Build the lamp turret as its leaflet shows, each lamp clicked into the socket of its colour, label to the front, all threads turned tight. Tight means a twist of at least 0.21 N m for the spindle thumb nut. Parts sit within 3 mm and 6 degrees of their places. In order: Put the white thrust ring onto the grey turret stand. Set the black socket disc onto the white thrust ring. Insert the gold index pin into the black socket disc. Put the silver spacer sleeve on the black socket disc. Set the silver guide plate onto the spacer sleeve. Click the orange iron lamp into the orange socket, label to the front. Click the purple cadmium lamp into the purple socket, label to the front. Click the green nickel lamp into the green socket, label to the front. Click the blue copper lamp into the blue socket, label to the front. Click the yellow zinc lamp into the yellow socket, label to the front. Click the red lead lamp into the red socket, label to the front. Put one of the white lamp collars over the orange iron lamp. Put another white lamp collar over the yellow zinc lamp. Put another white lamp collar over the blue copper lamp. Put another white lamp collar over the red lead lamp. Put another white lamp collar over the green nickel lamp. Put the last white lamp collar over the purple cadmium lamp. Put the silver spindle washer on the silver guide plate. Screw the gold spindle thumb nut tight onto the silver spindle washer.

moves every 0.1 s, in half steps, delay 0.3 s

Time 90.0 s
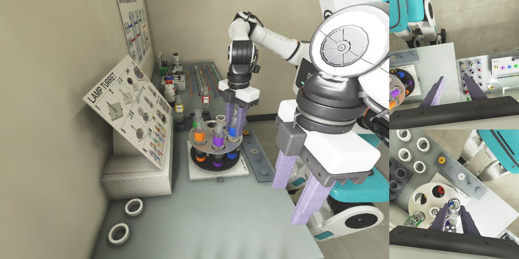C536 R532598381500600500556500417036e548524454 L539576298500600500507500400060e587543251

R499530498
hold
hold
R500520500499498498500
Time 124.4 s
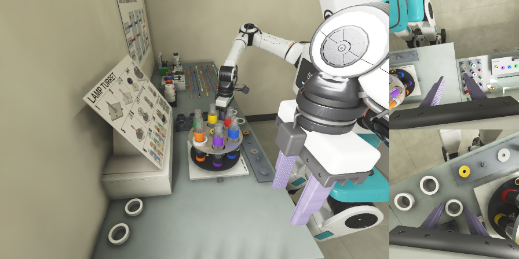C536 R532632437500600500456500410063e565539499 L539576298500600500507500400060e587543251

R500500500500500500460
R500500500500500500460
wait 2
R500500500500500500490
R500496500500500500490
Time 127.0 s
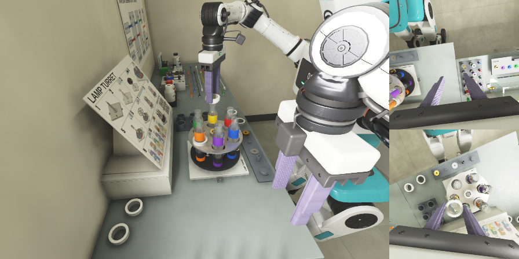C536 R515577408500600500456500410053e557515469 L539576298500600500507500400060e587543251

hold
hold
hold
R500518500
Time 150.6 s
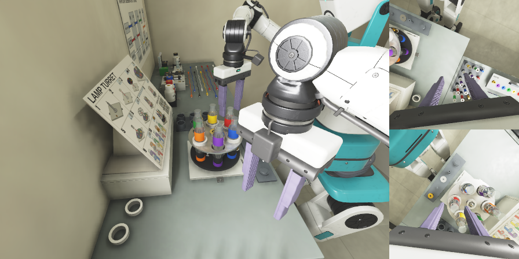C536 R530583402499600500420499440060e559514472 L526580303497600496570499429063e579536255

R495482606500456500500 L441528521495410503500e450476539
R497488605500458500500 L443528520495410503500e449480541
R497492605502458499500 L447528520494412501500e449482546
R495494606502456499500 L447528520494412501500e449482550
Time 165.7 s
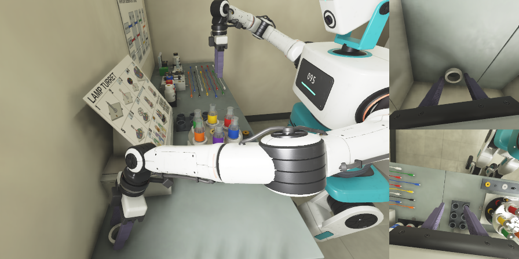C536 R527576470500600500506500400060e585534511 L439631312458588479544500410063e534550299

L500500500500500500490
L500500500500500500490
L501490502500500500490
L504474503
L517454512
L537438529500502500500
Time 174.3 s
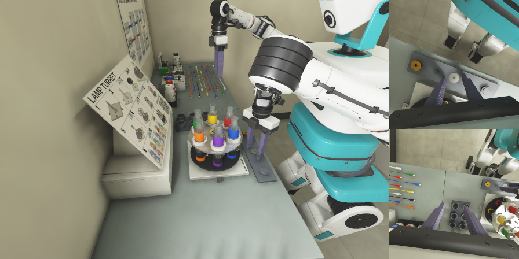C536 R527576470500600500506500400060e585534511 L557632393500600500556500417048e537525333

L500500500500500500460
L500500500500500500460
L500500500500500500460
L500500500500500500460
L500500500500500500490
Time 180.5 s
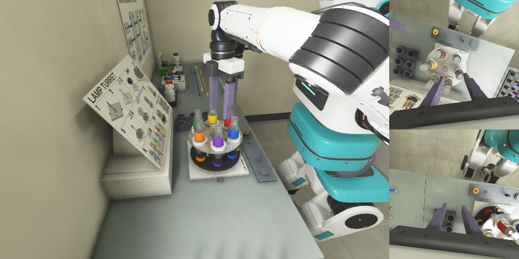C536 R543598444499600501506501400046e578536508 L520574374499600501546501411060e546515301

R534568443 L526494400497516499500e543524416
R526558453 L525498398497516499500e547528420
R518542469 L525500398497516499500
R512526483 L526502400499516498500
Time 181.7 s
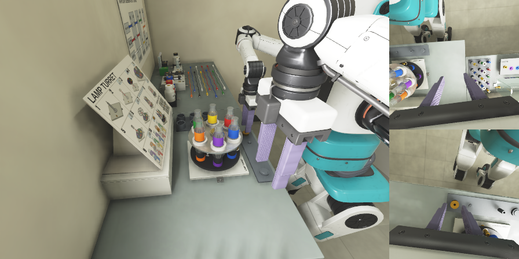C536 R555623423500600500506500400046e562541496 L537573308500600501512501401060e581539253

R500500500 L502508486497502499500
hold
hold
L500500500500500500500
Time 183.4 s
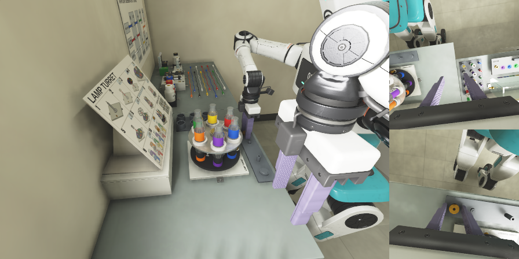C536 R555632422500600500507500400046e559546495 L539576298500600500507500400060e587542251

R500500500500500500460
hold
R500500500500500500468
hold
R500490500
R500472500
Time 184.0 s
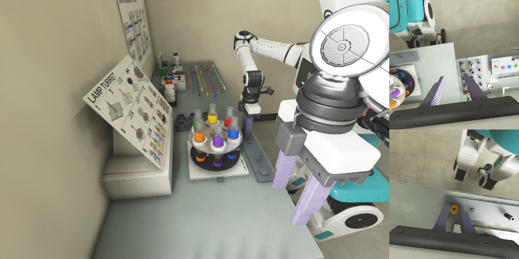C536 R555632422500600500507500400028e559546495 L539576298500600500507500400060e587542251

R500446500
R500420500
R499404498e521446507
R496400497e521446501
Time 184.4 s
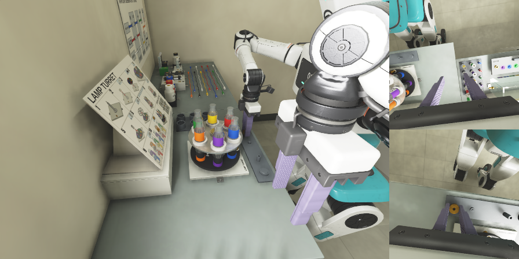C536 R555628422500600500507500400028e561542496 L539576298500600500507500400060e587542251

R488402490e512454492
R478406482e503454479 L500500500
R466412472
R456420462
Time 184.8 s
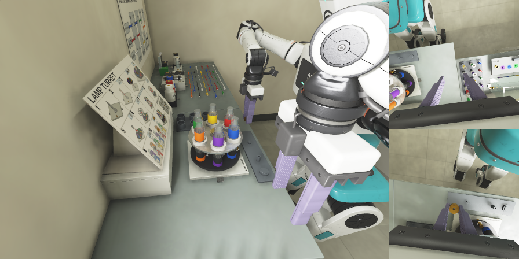C536 R554607422500600500507500400028e565531496 L539576298500600500507500400060e587543251

R445430454
R438440448
R434450444
R428460442e473478428
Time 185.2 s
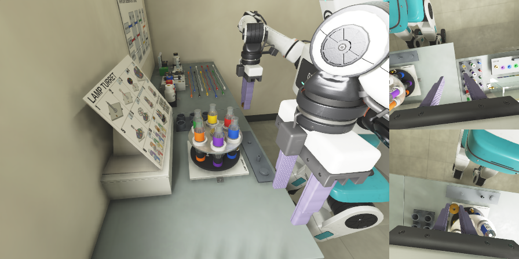C536 R546588415500600500507500400028e561523486 L539576298500600500507500400060e587543251

R425476439
R423492436
R427518440
R440550452
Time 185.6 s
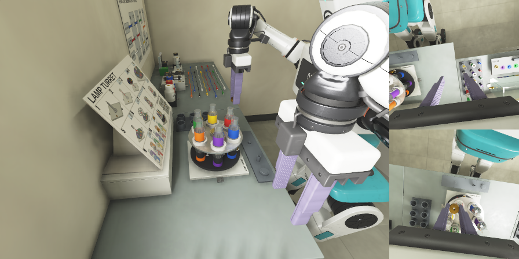C536 R531578403501600501507501400028e554519470 L539576298500600500507500400060e587543251

R458566470
R479564486
R494550496
R500532500
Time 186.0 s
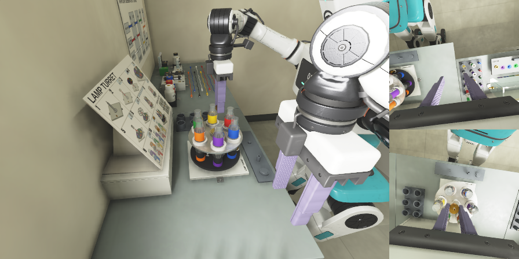C536 R517584391501600501507501400028e548525457 L539576298500600500507500400060e587543251

R501516502
R501508502e501498502
Re503494501
hold
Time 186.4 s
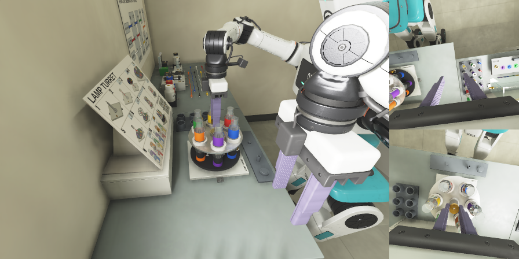C536 R516593390500600500507500400028e547528458 L539576298500600500507500400060e587543251

hold
hold
R500506500
R500512500
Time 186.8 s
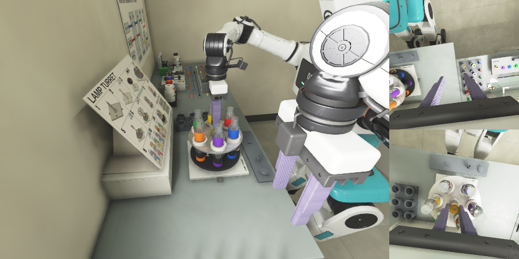C536 R516594390500600500507500400028e547527458 L539576298500600500507500400060e587543251

R500512500
R500510500
R500508500
R500508500
R500512500
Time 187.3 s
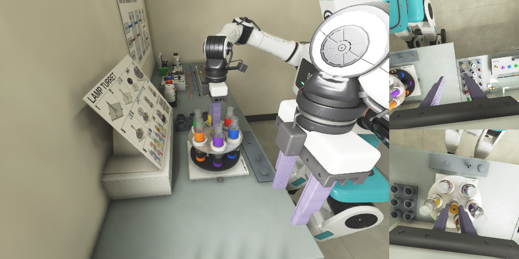C536 R516596390500600500507500400028e546529458 L539576298500600500507500400060e587543251

R500512500
R500510500
R500508500
hold
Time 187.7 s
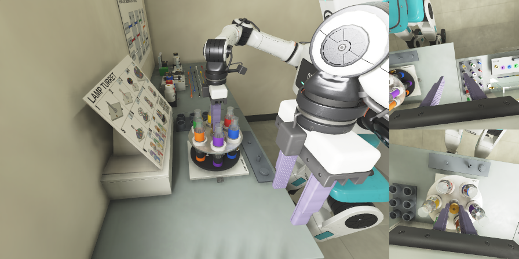C536 R516598390500600500507500400028e546530458 L539576298500600500507500400060e587543251

hold
R500502500500548500500
R500502500500598500500
R500502500501616502500e508476494
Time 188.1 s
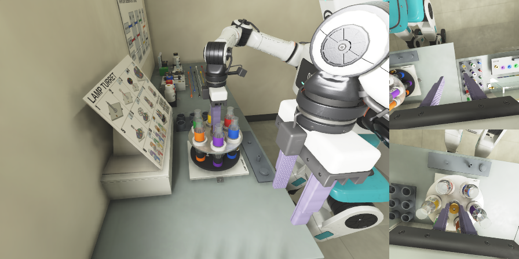C536 R516599390500600500507500400028e546530458 L539576298500600500507500400060e587543251

R499502498501616502500
R499502498501616502500
R499502498500616500500e510476493
R499502498500616500500
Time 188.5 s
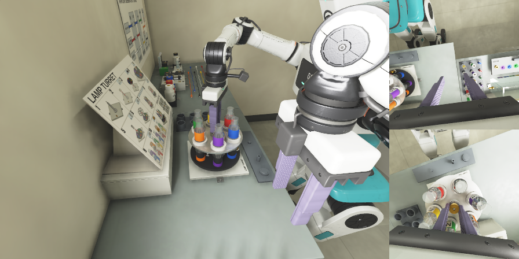C536 R516599390500600500442500419028e547526458 L539576298500600500507500400060e587543251

R499502498501616502500
R499502498501616502500
R499502498501616502500e515470486
R497502499501616502500
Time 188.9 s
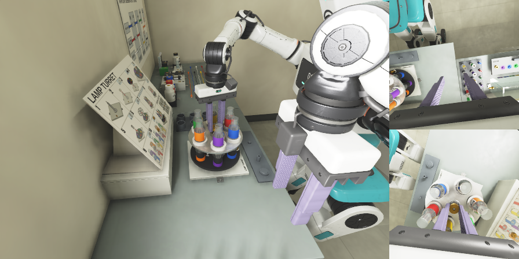C536 R516599390501600500400501493028e549521456 L539576298500600500507500400060e587543251

R497502499501616502500
R497502499501616502500
R497502499501616502500e520468477
R497502499501616502500
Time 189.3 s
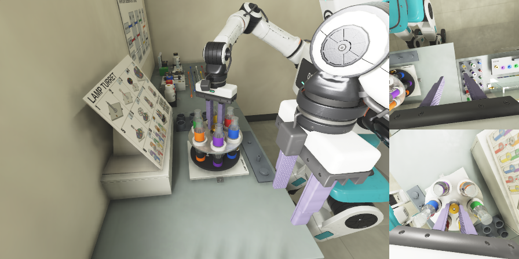C536 R516599390501600500431501573028e552515453 L539576298500600500507500400060e587543251

R497502499501616502500
R497502499501616502500
R497502499503616501500
R498502501503616501500
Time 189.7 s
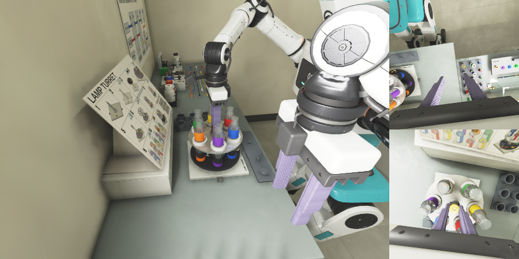C536 R516599390501600499513501599028e557509449 L539576298500600500507500400060e587543251

R498502501501616502500e513484480
R498502501503616501500e505494488
R498502501500610500512
R498502501501572502500
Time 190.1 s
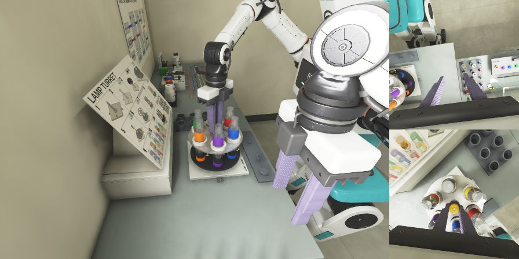C536 R516600390500600499585500553028e560504444 L539576298500600500507500400060e587543251

R498502501503532501500
R498502501500512500500
R498502501500502500500
hold
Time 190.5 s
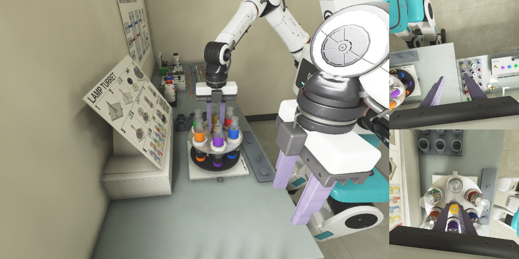C536 R516600390500600500600500490028e562502441 L539576298500600500507500400060e587543251

hold
hold
hold
R500500500500454500500
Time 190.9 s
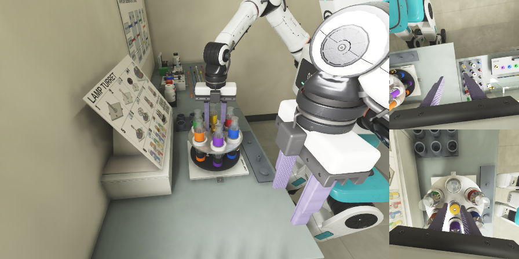C536 R516600390500600500599500488040e562502441 L539576298500600500507500400060e587543251

R500500500500408500500
R500500500500392500500
R502500499500390500500
R502500499500390500500
R500500500500390500500
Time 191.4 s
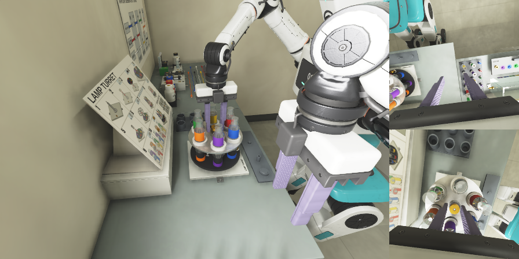C536 R516600390500600500595500532040e559506446 L539576298500600500507500400060e587543251

R500500500502390499500
R500500500502392499500
R500502500500392500500e486524516
R500502500499390498500
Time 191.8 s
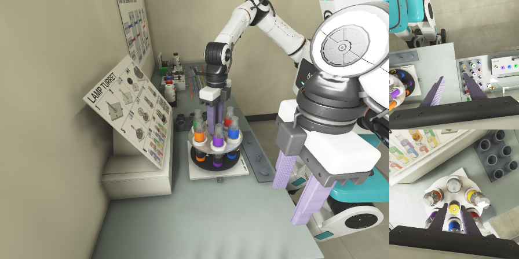C536 R516600390500600500540500592040e554512451 L539576298500600500507500400060e587543251

R500500500499390498500
R498500501500390500500
R500500500500390500500e490520507
R502500499500392500500
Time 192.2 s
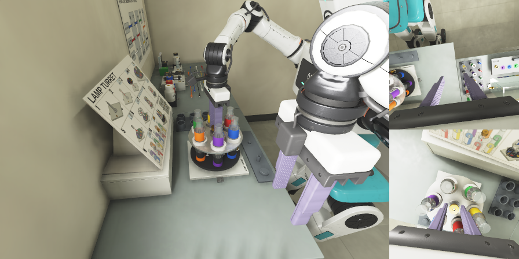C536 R516600390500600500459500591040e551518455 L539576298500600500507500400060e587543251

R500500500500392500500
R500500500500390500500
R500500500501390497500
R500502500502390499500e492518502
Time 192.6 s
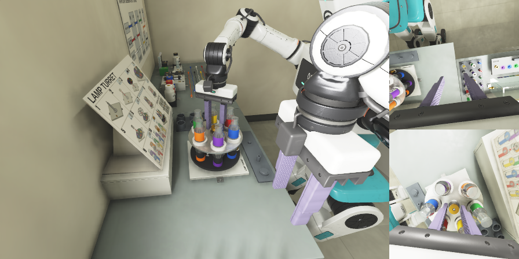C536 R516600390500600500405500531040e549523457 L539576298500600500507500400060e587543251

R500502500500390500500
R500500500499390498500
R500500500500390500500
R500500500500392500500
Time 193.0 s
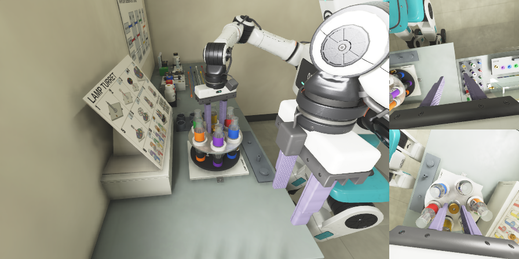C536 R516600390500600500413500450040e547528458 L539576298500600500507500400060e587543251

R500500500502392499500e496514500
R500500500502390499500
R502500499500390500500
R500500500500396500460
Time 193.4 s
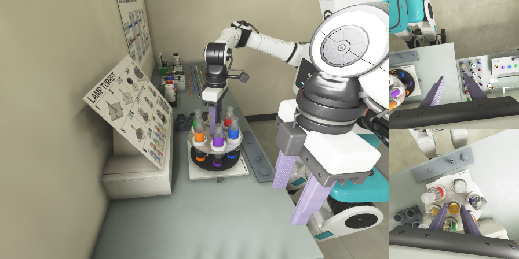C536 R516600390500600500478500402040e545532459 L539576298500600500507500400060e587543251

R498500501500430500500
R500500500500468500500
R500500500500490500500
hold
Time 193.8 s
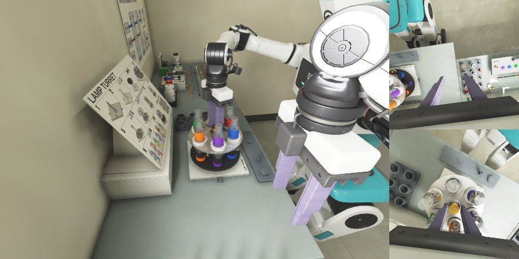C536 R516600390500600500553500415040e544536459 L539576298500600500507500400060e587543251

hold
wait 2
R500500500500546500500e503486496
R500500500500592500500
R500500500500608500500
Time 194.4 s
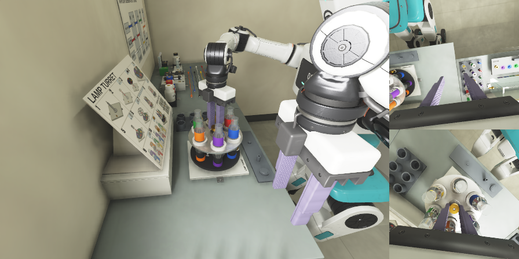C536 R516600390500600500560500420029e544536459 L539576298500600500507500400060e587543251

R500500500500610500500
R500500500500610500500e507480496
R500500500500608500500
R500500500500608500500
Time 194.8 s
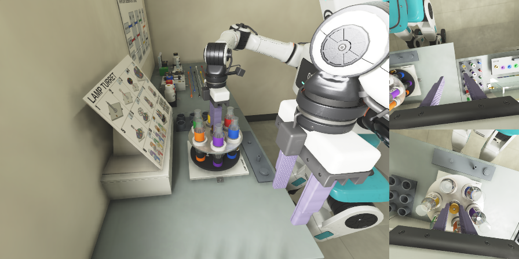C536 R516600390500600500499500400029e545533459 L539576298500600500507500400060e587542251

R499500498500610500500
R499500498501610502500e508476494
R499500498501610502500
R499500498500610500500
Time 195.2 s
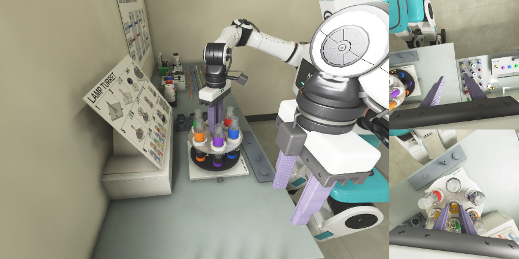C536 R516600390500600500426500433029e546529458 L539576298500600500507500400060e587543251

R499500498500608500500
R499500498501608502500e511474490
R499500498501610502500
R497500499501610502500
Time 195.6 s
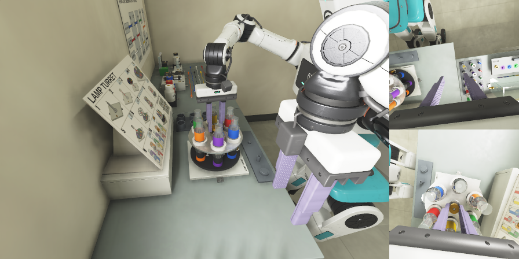C536 R516600390501600500401501510029e548524457 L539576298500600500507500400060e587543251

R497500499501608502500
R497500499501608502500e515470486
R497500499501610502500
R497500499501610502500
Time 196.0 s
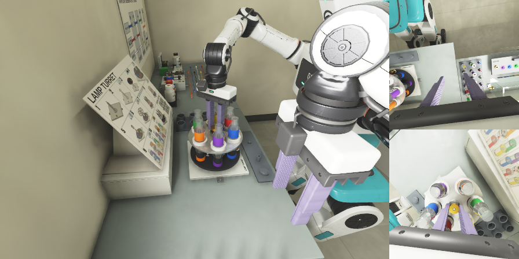C536 R516600390501600500440501580029e550519455 L539576298500600500507500400060e587543251

R497500499501610502500
R496500500501610502500
R496500500503608501500e520468472
R496500502503608501500
